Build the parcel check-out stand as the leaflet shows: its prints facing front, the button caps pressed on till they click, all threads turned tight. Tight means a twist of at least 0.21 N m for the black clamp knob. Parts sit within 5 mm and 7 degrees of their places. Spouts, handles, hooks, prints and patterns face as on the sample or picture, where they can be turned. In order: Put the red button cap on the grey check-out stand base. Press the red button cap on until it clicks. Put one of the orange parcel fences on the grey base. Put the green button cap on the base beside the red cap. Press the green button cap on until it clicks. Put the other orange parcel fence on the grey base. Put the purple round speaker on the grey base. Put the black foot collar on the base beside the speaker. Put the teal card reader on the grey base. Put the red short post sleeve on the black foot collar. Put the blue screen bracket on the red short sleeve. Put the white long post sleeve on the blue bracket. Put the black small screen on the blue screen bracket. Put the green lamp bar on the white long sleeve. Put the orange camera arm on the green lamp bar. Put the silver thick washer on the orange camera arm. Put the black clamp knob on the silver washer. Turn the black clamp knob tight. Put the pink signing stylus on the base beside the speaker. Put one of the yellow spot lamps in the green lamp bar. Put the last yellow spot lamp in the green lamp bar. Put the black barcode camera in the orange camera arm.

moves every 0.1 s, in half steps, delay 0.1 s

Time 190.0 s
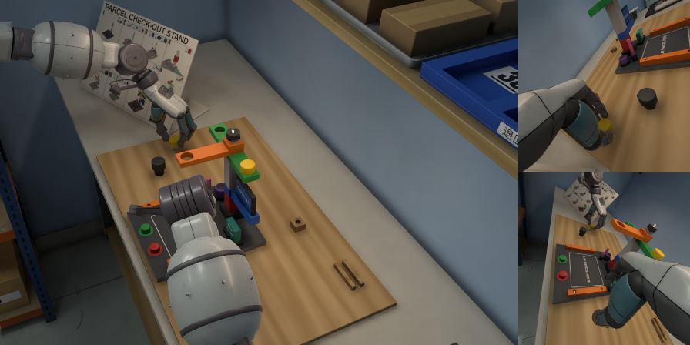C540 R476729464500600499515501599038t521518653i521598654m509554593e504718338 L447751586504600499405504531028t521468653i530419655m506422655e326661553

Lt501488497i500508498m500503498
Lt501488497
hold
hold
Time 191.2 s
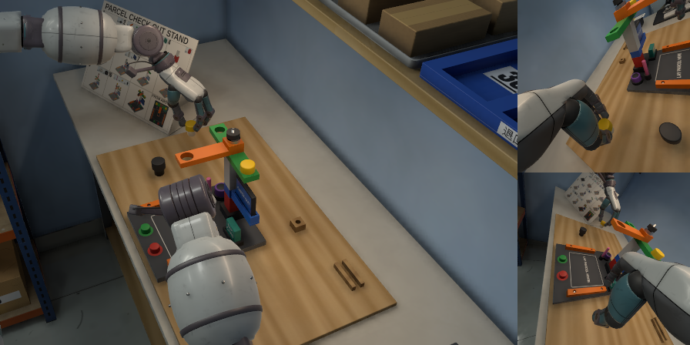C540 R476729464500600499515501599038t521518653i521598654m509554593e504718338 L463732580504600500405504530025t521466653i530421655m506421654e334657555

L563428450500496500500
L550428443500494500500t502484496i499511497
L531422438501488498500m500505498
L515420433501480498500e487472497
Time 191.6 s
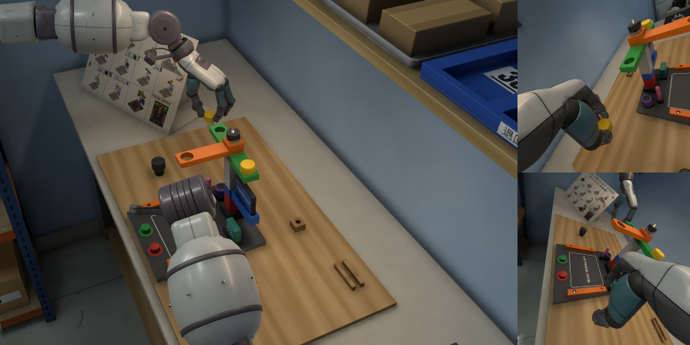C540 R476729464500600499515501599038t521518653i521598654m509554593e504718338 L476716570504600500404504526025t521466653i530421655m506421654e341653556

L509416433498474499500t502484496
L511416435498468499500
L514432427500466500500
L521442419500466500500
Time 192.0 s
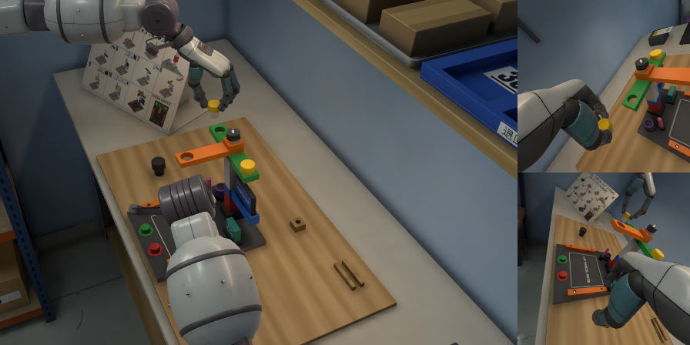C540 R475729464500600499515501599038t521518653i521598654m509554593e504718338 L479699556505600501400504508025t521466653i530421655m506421654e339648555

L524458412500468500500
L522474415498470499500e532472502
L513500439498480499500e524482499
L505520471500490500500
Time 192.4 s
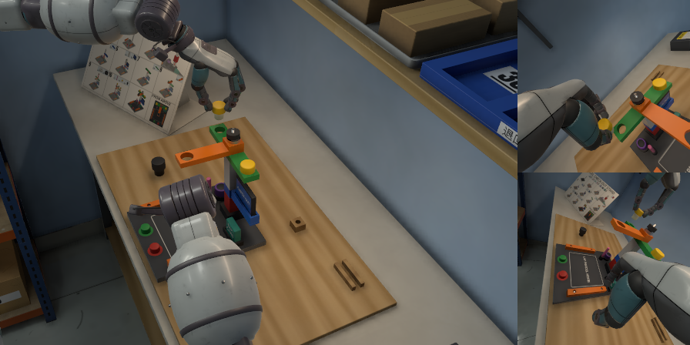C540 R476729464500600499515501599038t521518653i521598654m509554593e504718338 L484689538505600502401505484025t521466653i530421655m506421654e343643555

L502522491499496502500
hold
hold
hold
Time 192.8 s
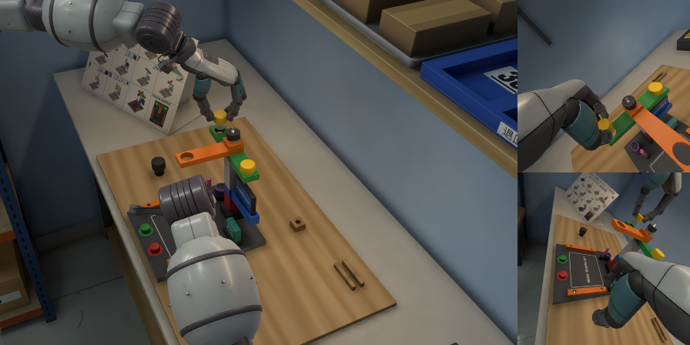C540 R475729464500600499515501599038t521518653i521598654m509554593e504718338 L485692534504600502402504479025t521466653i530421655m506421654e345643555

hold
L499504502
L499508502
L499510502
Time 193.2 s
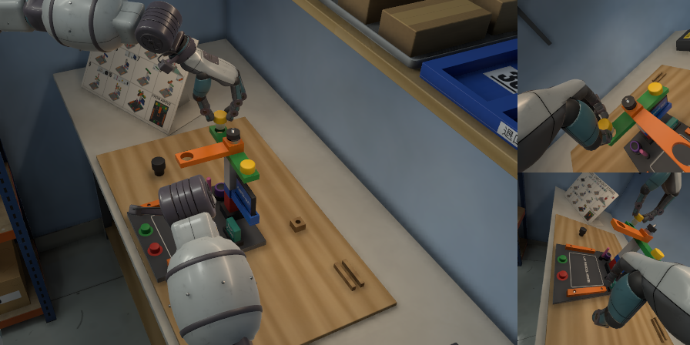C540 R476729464500600499515501599038t521518653i521598654m509554593e504718338 L485692534504600502402504479025t521466653i530421655m506421654e345643555

L500510500
L500510500
L501510498
L500512500
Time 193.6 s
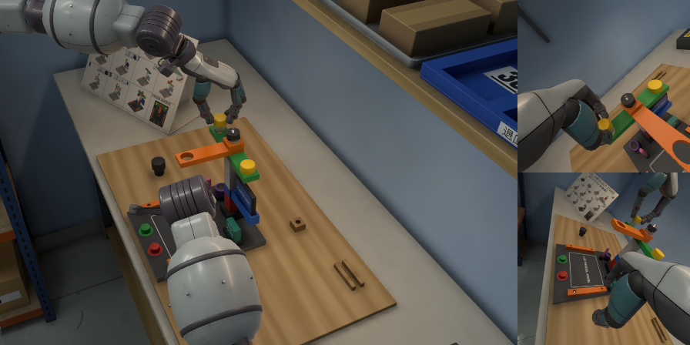C540 R476729464500600499515501599038t521518653i521598654m509554593e504718338 L485695534504600501402504479025t521466653i530421655m506421654e345644555

L500512500
L500512500
L500512500
L500512500
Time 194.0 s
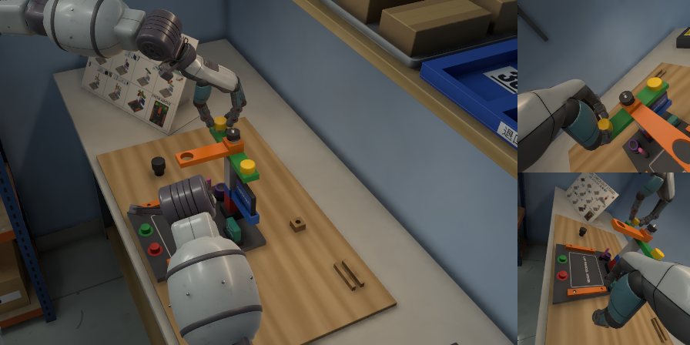C540 R476729464500600499515501599038t521518653i521598654m509554593e504718338 L485697534504600501402504479025t521466653i530421655m506421654e345644556

L500512500
L500508500
L500504500
hold
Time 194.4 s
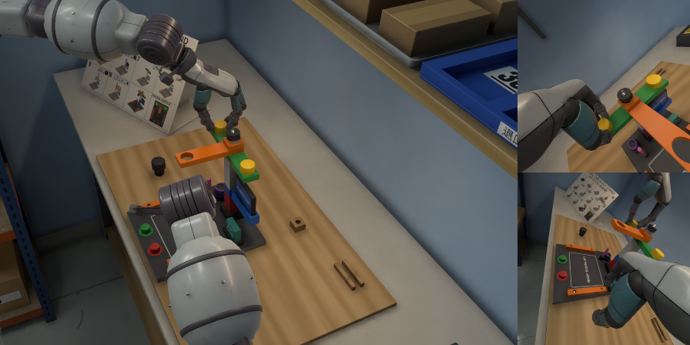C540 R476729464500600499515501599038t521518653i521598654m509554593e504718338 L485699534504600501402504479025t521466653i530421655m506421654e345645556

hold
Lt502491498i500507498m500502499
Lt500499500i500501500m500501500
Lt500501500i500499500m500499500
hold
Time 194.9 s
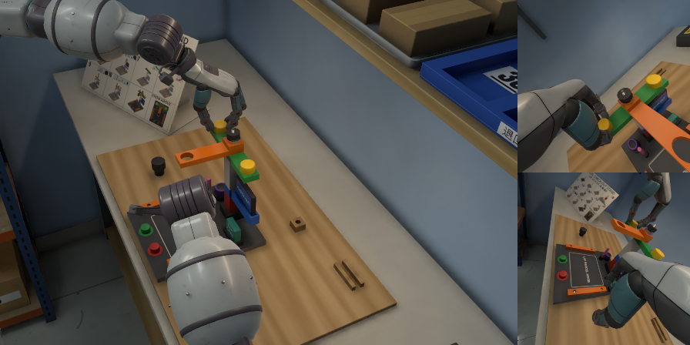C540 R475729464500600499515501599038t521518653i521598654m509554593e504718338 L485699534504600501402505479026t521467653i530421655m506421654e345645556

Lt500501500i500499500m500498500
Li500499500
Lt500504500i500495500m500495500
Lt500508500i500489500m500491500
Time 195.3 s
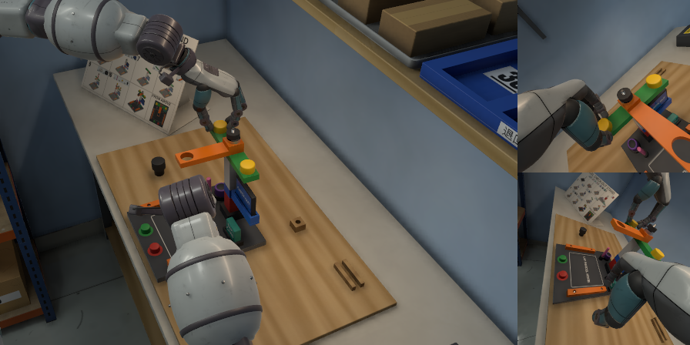C540 R476729464500600499515501599038t521518653i521598654m509554593e504718338 L485700534504600501402504479030t521469653i530419655m506419654e345645556

Lm500491500
Lt501504500i500494500
Lt501500500
hold
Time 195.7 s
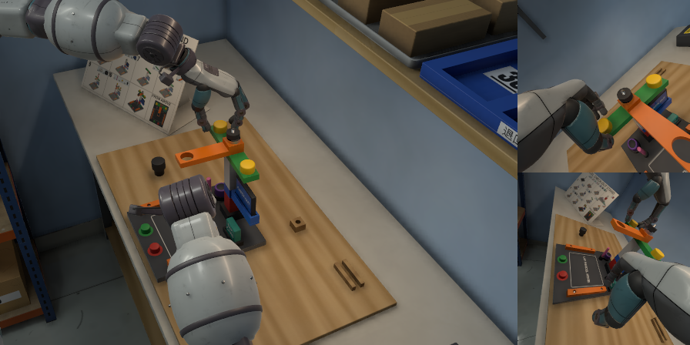C540 R476729464500600499515501599038t521518653i521598654m509554593e504718338 L485700534504600501402504479046t521476653i530409655m506410654e345645556

L500488500t500501500i500499500m500498500
L500464500t500504500i500497500m500496500
L498456516
L491476549
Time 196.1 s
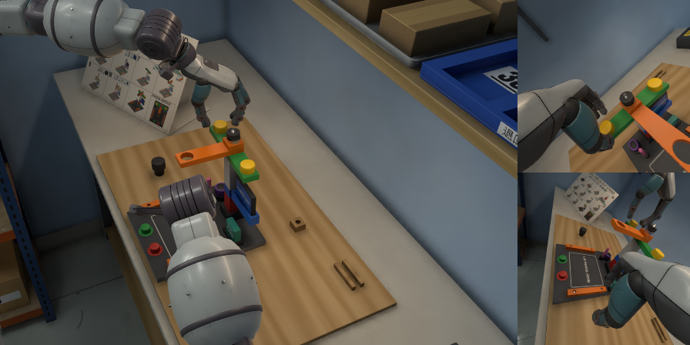C540 R476729464500600499515501599038t521518653i521598654m509554593e504718338 L485695535505600501402505479050t521477653i530407655m506407654e345645556

L488516573t500501500e476504499
L491558572
L491586562
L490600551
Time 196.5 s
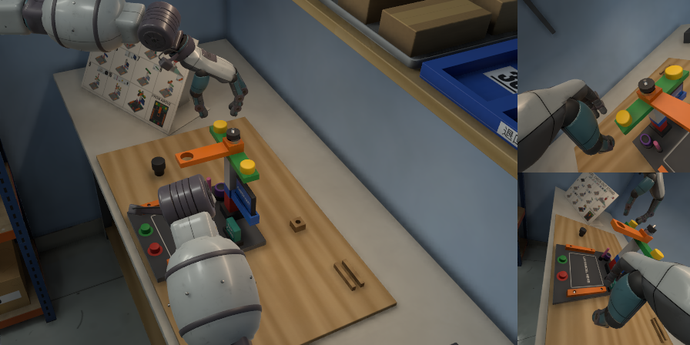C540 R475729464500600499515501599038t521518653i521598654m509554593e504717338 L483701548504600501402504479053t521479653i530406655m506405654e342645555

L481594543
L461590536
L441582530
L423572520
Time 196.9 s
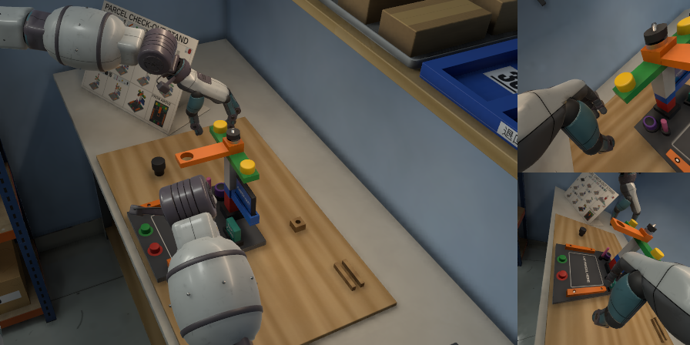C540 R476729464500600499515501599038t521518653i521598654m509554593e504717338 L477721557504600501402504479053t521479653i530406655m506405654e337652555

L410562513
L405554507
L403546502
L402542501
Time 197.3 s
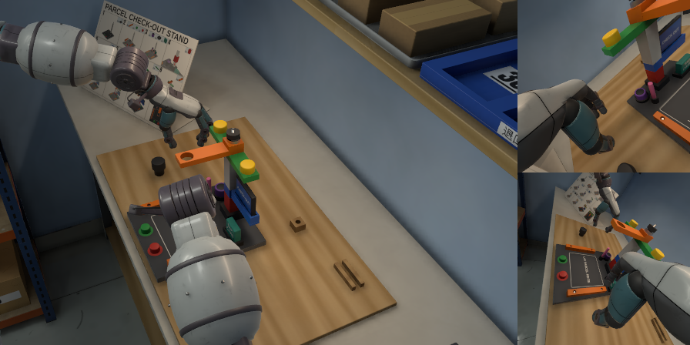C540 R475729464500600499515501599038t521518653i521598654m509554593e504717338 L457734560504600502402505479053t521479653i530406655m506405654e321656552

L413536500
L432528499e440510473
L456518501e462510480
L482508501e482508488
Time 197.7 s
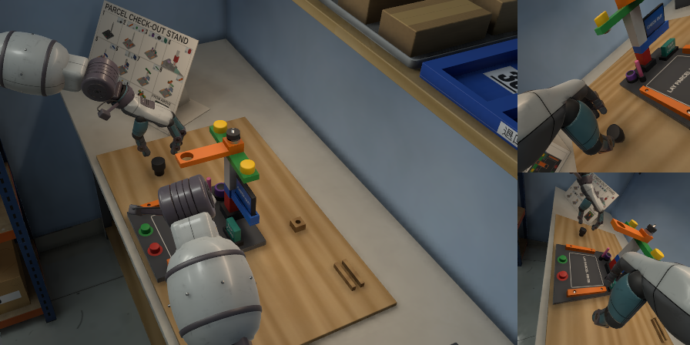C540 R475729464500600499515501599038t521518653i521598654m509554593e504718338 L440741560504600502402505479053t521479653i530406655m506405654e304658545

hold
hold
hold
L501518496
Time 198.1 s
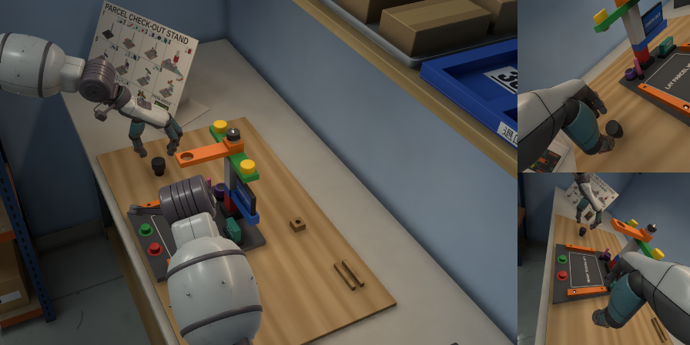C540 R476729464500600499515501599038t521518653i521598654m509554593e504718338 L439742560504600502402504479053t521479653i530406655m506405654e302659544

L500536490t500498500i500503499m500502500
L502542488i500502499m500501500
L503534490t500493499i500505499m500502499
L501522493t500499500i500501500m500501500
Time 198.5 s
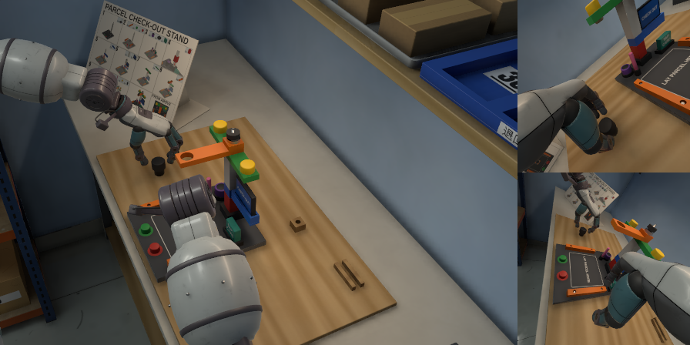C540 R476729464500600499515501599038t521518653i521598654m509554593e504718338 L440748558504600502402504479050t521477653i530408654m506407654e304659545

Lt500498500
Lt501491499i500505500m500504500
Lt500498500i500502500m500502500
Lt500497500i500504500m500505500
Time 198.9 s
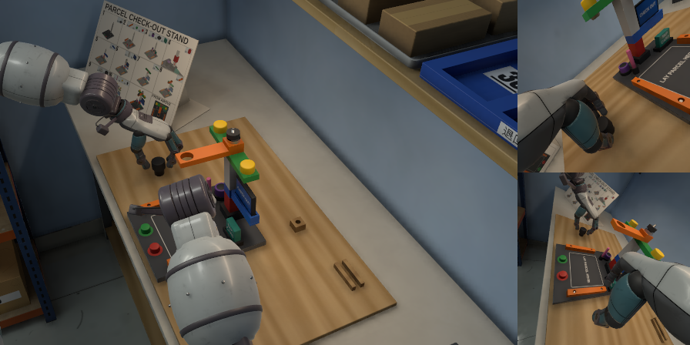C540 R475729464500600499515501599038t521518653i521598654m509554593e504718338 L439750557504600502402504479040t522471653i530412654m506409654e304660545

Lt499499500i500504500m500504500
Lt500498500m500504500
Lt500497500i500504500m500505500
Li500504500m500504500
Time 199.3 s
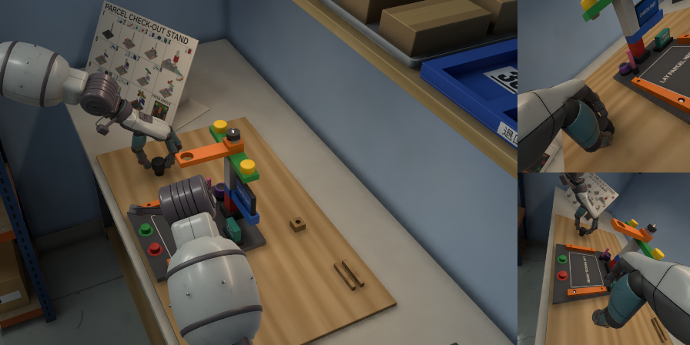C540 R476729464500600499515501599038t521518653i521598654m509554593e504718338 L440750557504600502402504479035t521470653i530416654m506414654e304660545

Lt500497500i500499500m500504500
Lt500502500m500505500
Lt500497500i500502500m500501500
Lt501489498i500508499m500503499
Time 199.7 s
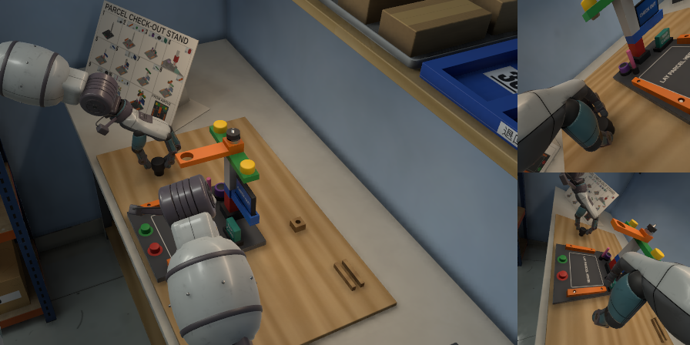C540 R476729464500600499515501599038t521518653i521598654m509554593e504718338 L440750557504600502402504479033t522470653i530416654m506418655e304660545

Lt501487498
Lt500490498
Lt500489497i500507498
Lt501487497i500508498m500504498
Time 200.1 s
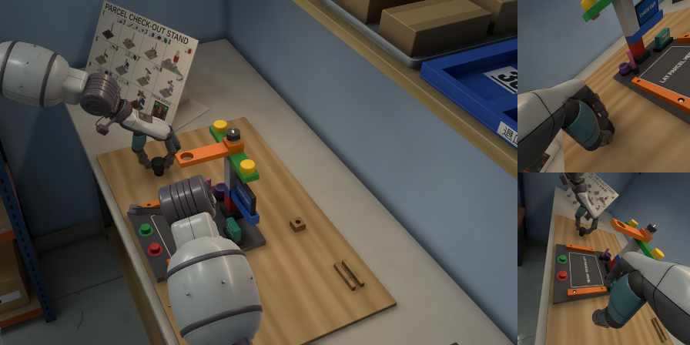C540 R475729464500600499515501599038t521518653i521598654m509554593e504718338 L440750557504600502402504479030t521468653i530418655m506417655e304660545

hold
L502498501t502485496i499510497m500506498
L504482501500504500500t502484496i499511497
L510466500500510500500
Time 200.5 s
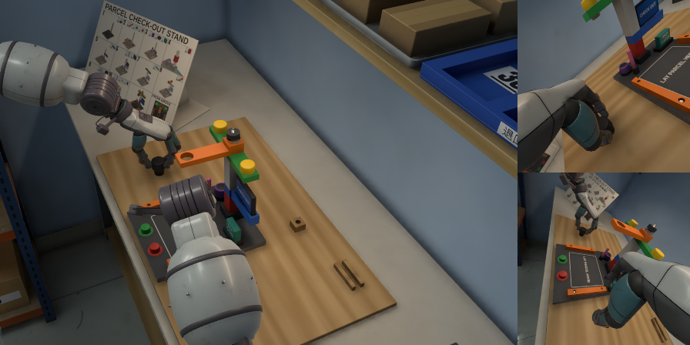C540 R476729464500600499515501599038t521518653i521598654m509554593e504718338 L440750557504600501402504480029t521467653i530419654m505418654e304660545

L532454502500520500500t502484496m501506498
L557450505500526500500t502483496
L580448505499528502500t502482496i500512497m501507498
L592446507499524502500t502480495i500513496
